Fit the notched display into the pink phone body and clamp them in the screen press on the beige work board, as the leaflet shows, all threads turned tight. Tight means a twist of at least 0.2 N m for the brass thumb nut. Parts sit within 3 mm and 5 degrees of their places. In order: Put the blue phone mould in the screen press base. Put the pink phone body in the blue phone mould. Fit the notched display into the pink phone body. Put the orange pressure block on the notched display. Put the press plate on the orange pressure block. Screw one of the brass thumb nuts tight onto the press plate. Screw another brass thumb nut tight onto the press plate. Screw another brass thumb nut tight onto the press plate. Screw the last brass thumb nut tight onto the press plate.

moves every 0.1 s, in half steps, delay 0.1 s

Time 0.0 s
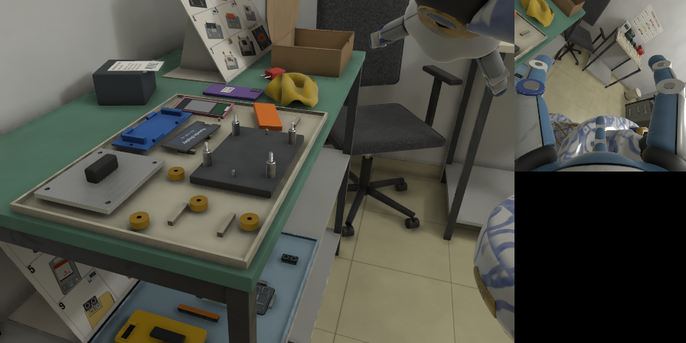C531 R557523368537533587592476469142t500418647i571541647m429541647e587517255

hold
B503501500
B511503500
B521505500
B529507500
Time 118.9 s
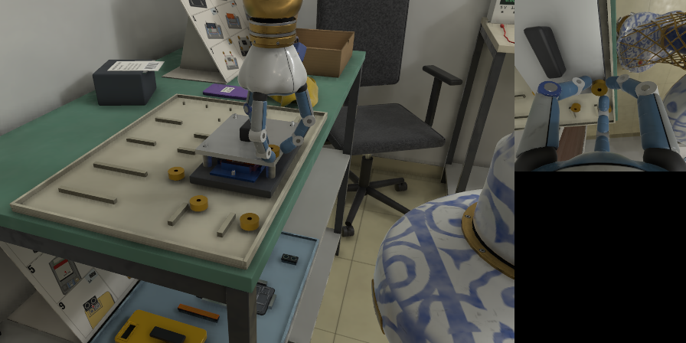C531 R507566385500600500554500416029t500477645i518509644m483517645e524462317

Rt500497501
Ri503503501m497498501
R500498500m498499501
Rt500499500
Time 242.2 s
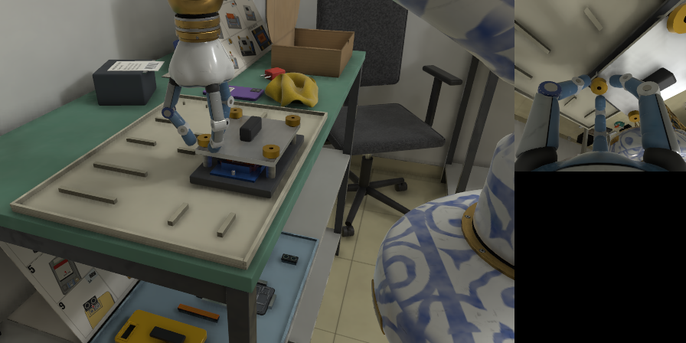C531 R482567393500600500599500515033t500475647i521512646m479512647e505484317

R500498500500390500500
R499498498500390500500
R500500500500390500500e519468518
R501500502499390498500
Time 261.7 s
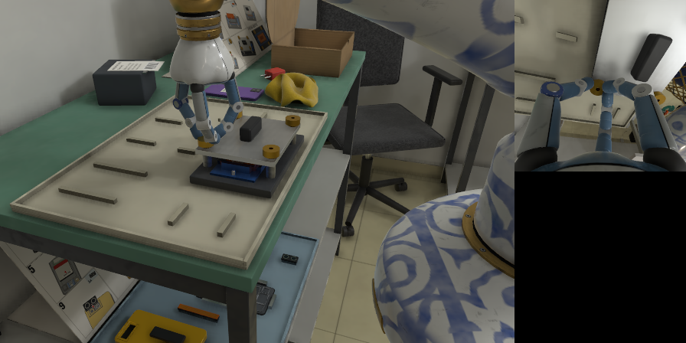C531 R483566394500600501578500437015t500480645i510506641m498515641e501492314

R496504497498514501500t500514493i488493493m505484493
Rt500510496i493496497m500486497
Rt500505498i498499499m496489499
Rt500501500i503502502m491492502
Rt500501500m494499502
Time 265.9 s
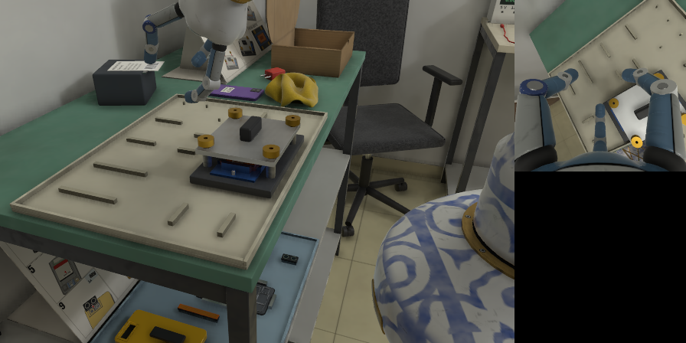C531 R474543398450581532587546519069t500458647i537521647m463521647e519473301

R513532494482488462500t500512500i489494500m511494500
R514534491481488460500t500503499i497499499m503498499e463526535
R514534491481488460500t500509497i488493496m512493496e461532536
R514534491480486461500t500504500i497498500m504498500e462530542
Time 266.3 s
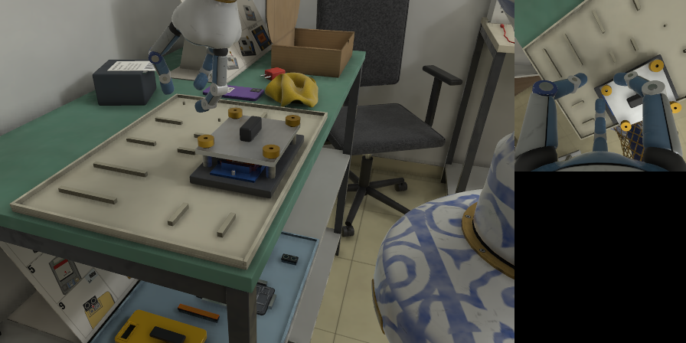C531 R478551395473595517595523522045t500470646i526515646m473515646e512478307

R513534494479486464500t500505499i495497498m506497498
R511534495482490471500t500511497i487493495m513493495
R506530495487492477500t500499501i500500501m500500501
R503518496492496488500t500505499i493496498m507496498
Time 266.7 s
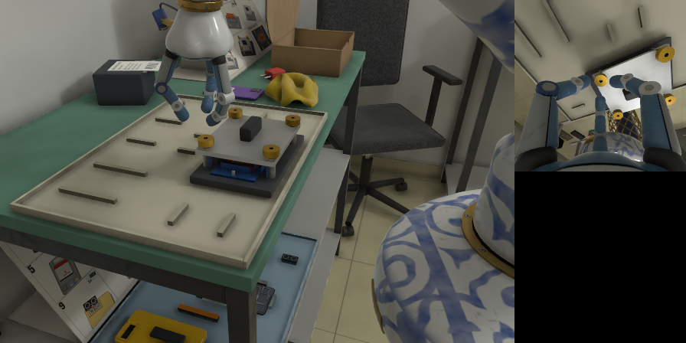C531 R481559393497600502596502529022t500479644i516510643m484509643e506483315

Rt500494503i507504504m492504504
hold
hold
hold
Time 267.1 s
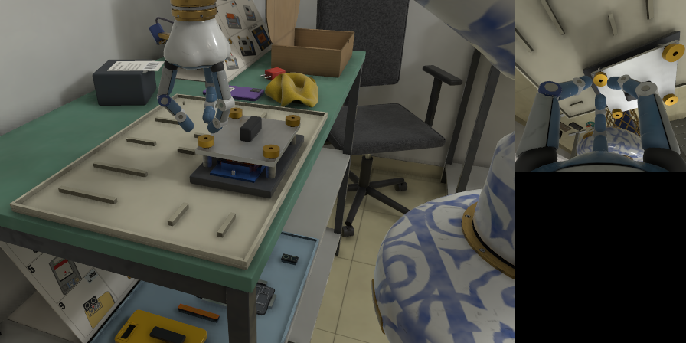C531 R481560393500600500595500530032t500475647i520512646m479512646e505484316

hold
hold
R502514499i501500500
R504528500
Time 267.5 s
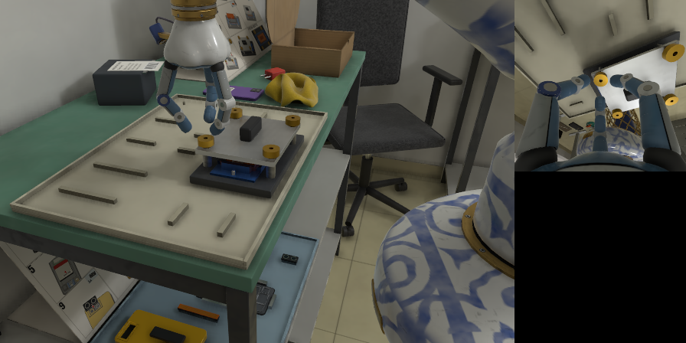C531 R482561393500600500595500530035t500474647i522513647m478513647e505484316

R504530500
R502524499
R500514500
hold
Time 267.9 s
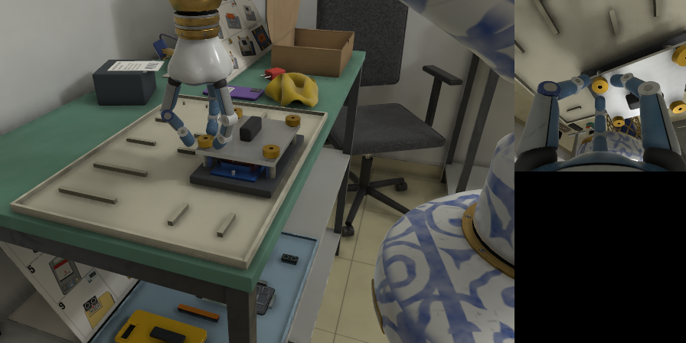C531 R482567393500600500595500530036t500474647i522513647m478513647e504486316

hold
Rt500504500i498499500m503499500
Rt500509500i493496500m508496500
Rt500513500i490494500m511494500
Rt500506500i490494500m510494500
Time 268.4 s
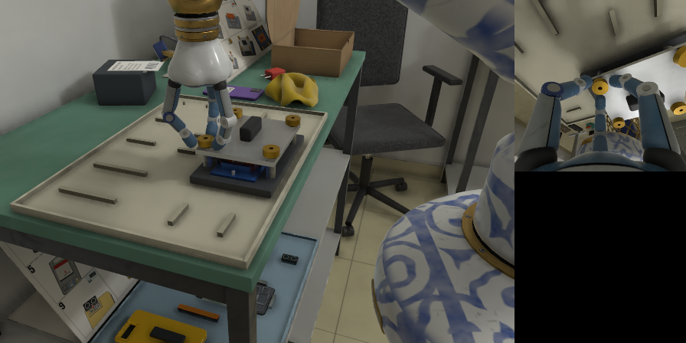C531 R482567393500600500595500530023t500481648i518510647m483510647e504486316

Rt500500499i499500500m505497500
Rt500511494i489494493m511493493
Rt500520489i478488485m521488485
Rt500527486i470483479m528484478
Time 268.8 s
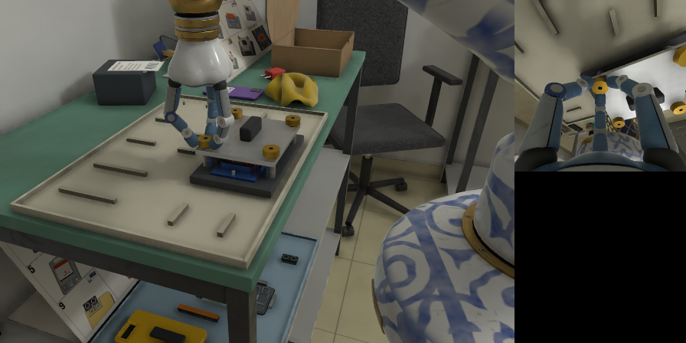C531 R482567393500600500595500530020t500482647i516509647m486509647e504486316

Ri471484480
R501498502500510500500m527483480
R503498501500520500500e496512495
R503498501500526500500
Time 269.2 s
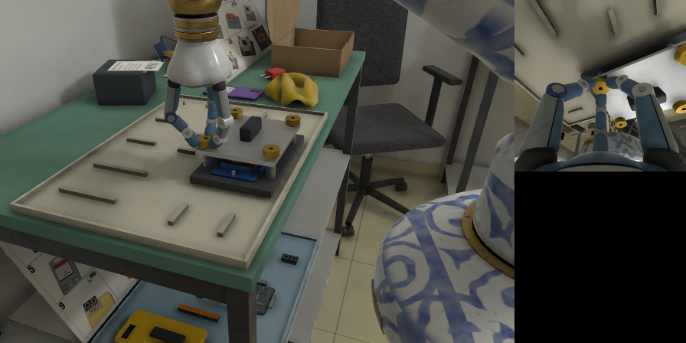C531 R482567393500600500597500523019t500483647i517508646m487510646e504487316

R501498502500526500500
R501498502502526499500i470486480m525481480
R501498502502526499500
R501498502500528500500t500524486i468488479m523479480
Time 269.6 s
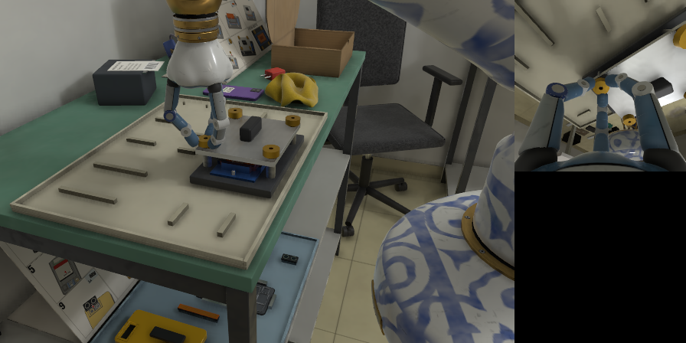C531 R482567393500600500600500505019t500483647i519506646m489512646e503489315

R502498504500528500500i467490479m522477480
R503498501500528500500
R502498499500526500500i468492481m522475480
R502498499500526500500
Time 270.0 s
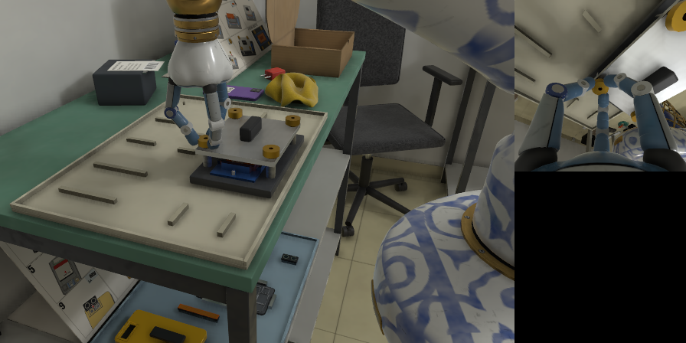C531 R482567393500600500599500485019t500483647i517505646m489513646e502490315

R503498501500526500500i468492481m521473480
R503498501500526500500e494514496
R503498501500526500500t501524486i467494480m521473479
R503498501500526500500
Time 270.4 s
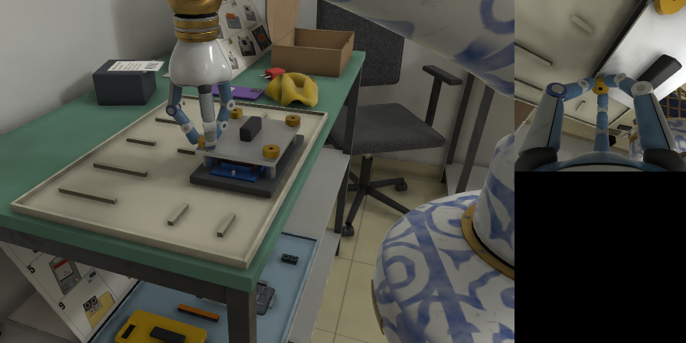C531 R482567393500600500594500467019t500483647i518505646m488512646e501492315

R503498501500528500500t501524486i466495480m520472479
R503498501502528499500
R503498501502528499500
R503498501500528500500t501524486i466497480m519471479
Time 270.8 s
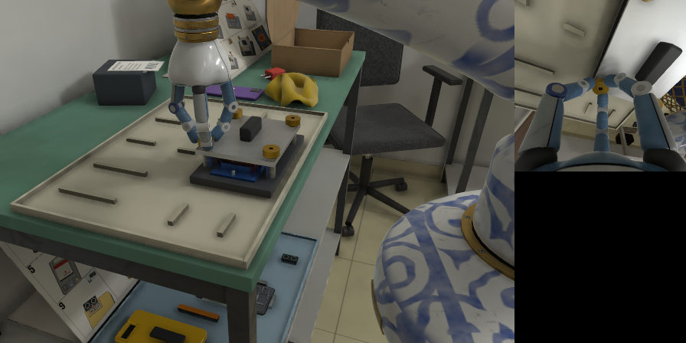C531 R482567393500600501586501450019t500483647i517504646m488512646e501493314

R503498501500526500500
R501498497500526500500t501525486i468499482m520468478
R498498496500526500500
Rt501525486i469501483m520467477
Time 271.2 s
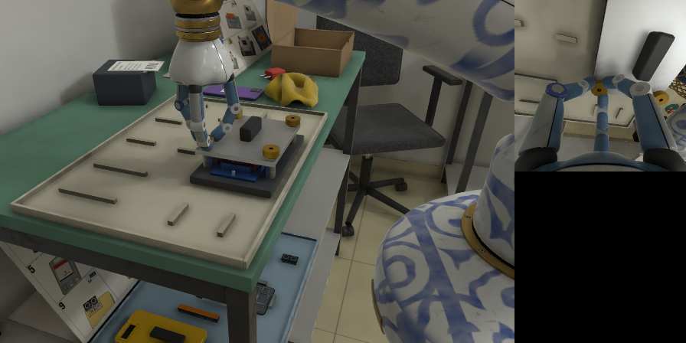C531 R482567394500600500575500434018t500483647i514504645m487513646e500494314

R498498496500506500500t501525486m520466477
Rt501525486i469502484
Rt501525486i470503484
Rt501519490i476500488m518473483
Rt500507497i492499497m507492496
Rt500499500i500501500m499500500
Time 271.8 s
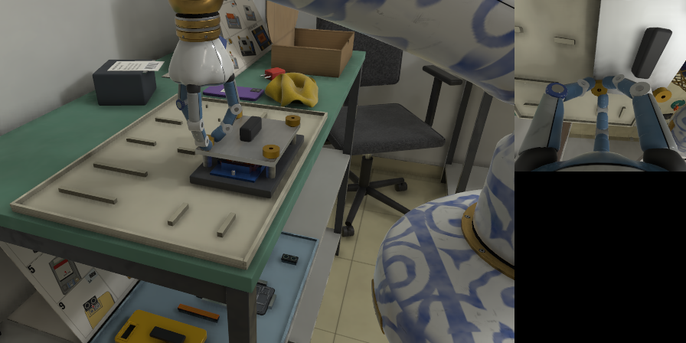C531 R482567394500600500574500433018t500482647i515504645m487513647e500494314

R498498496t500499500i501501500m498500500
Rt500499500i500502500m497500500
Rt500498499i500502499m497500500
Rt500495499i503505499m494501500
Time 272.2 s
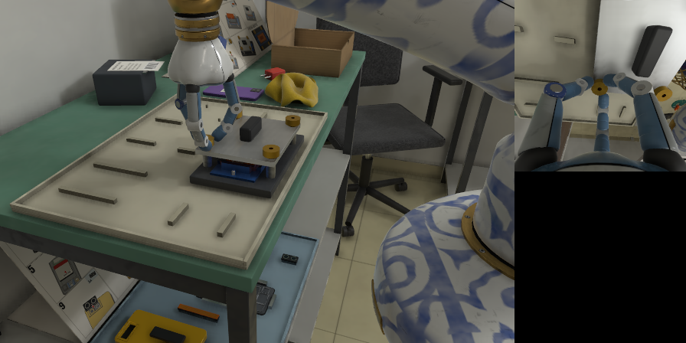C531 R482567393500600500574500433024t500480647i518504646m485515647e500494314

Rt500492499i506508500m492501500
Rt500494500i507509501m493500500
Rt500497500i504506501m496499500
Ri501503501
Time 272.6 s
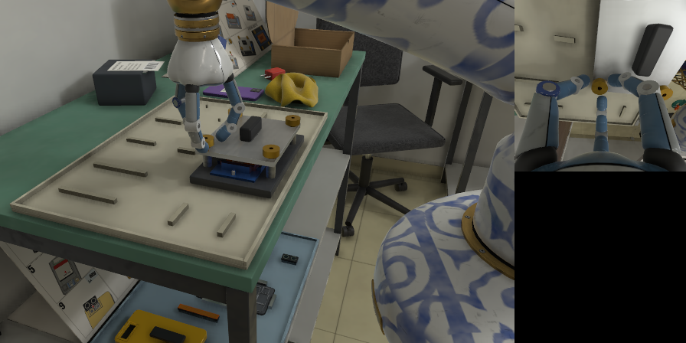C531 R482567393500600500574500432038t500473646i524512646m478515647e500494314

R500498500m499499500
hold
R500496500i499500500
R500496500
hold
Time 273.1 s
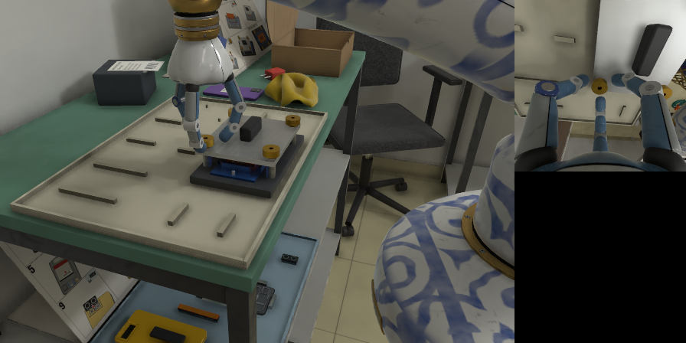C531 R482566393500600500574500432039t500473646i524514647m477514647e501494314

hold
R500476500e502496499
R500452500502496504500t500497500i503502500m497501500e509482496
R495436504511478515500t500491500i508504500m492504500e522462481
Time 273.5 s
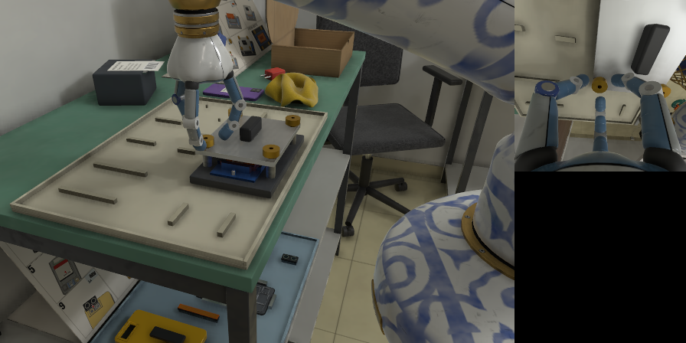C531 R482562393500600501574501433039t500472646i524514646m477514647e501492313

R490430507521460526500t500486500i512507500m488507500e536448468
R485440509533446533500t500486500i513508500m487508500e545446455
R483456510541438536500e548452451
R482464513549438534500i505503500e547458454
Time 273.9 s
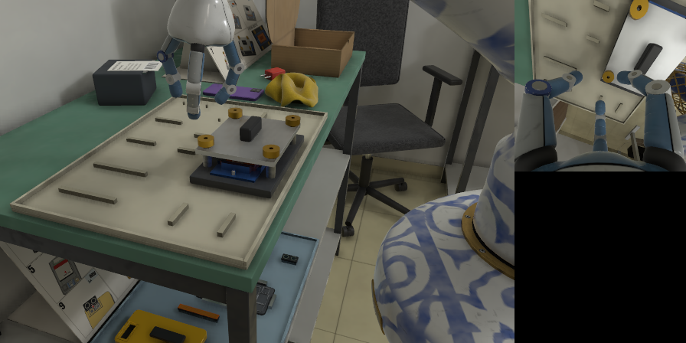C531 R478549395476596515588528463067t500458646i535521647m465521647e510481305

R484468512554442530500t500498500e543466460
R486474509546454523500e532478470
R490480507536468516500
R494490505521484508500
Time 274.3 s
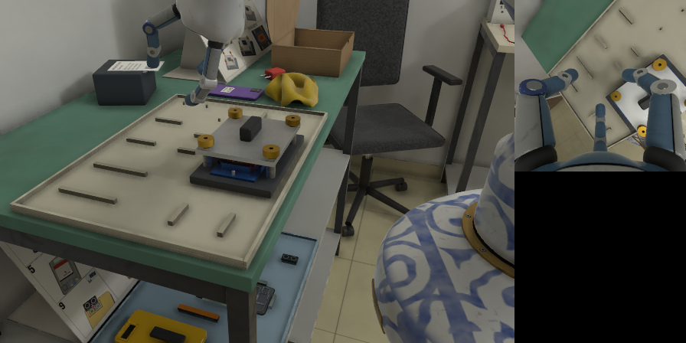C531 R474542398449580532586550511073t500455646i538522647m462523647e517476298

hold
R500500500
hold
hold
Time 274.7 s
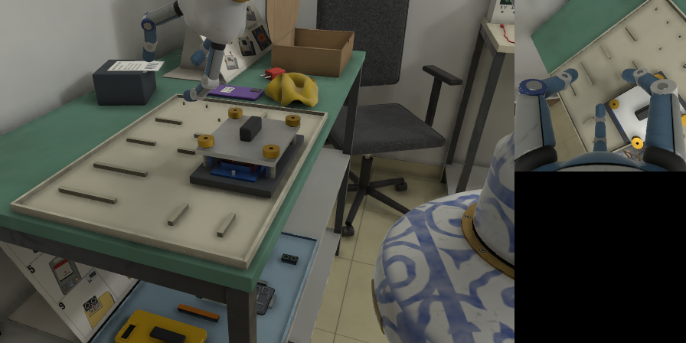C531 R474541398446577534584551518073t500455646i538522647m461523647e518476298

hold
hold
hold
hold
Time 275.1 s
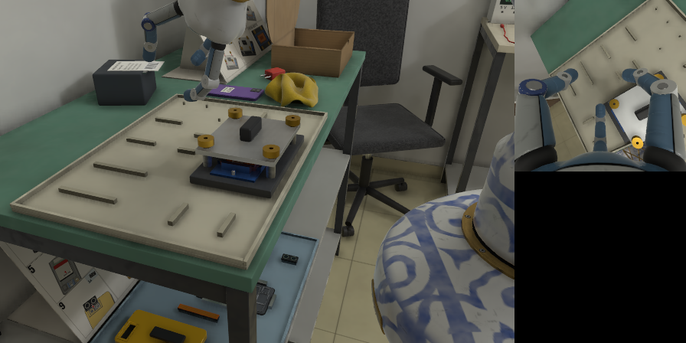C531 R474541398446577534584551518073t500455646i538522647m461523647e518476298

hold
hold
hold
hold
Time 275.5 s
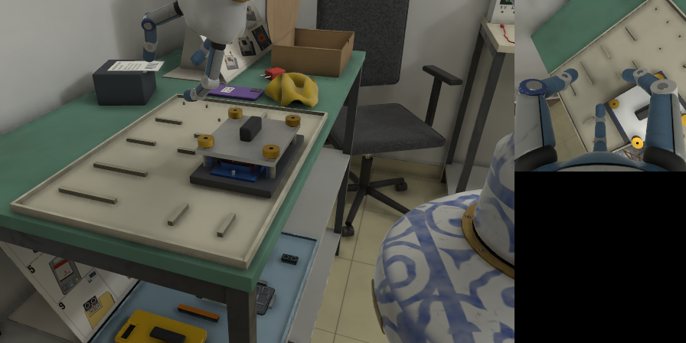C531 R474541398446577534584551518073t500455646i538522647m461523647e518476298

done
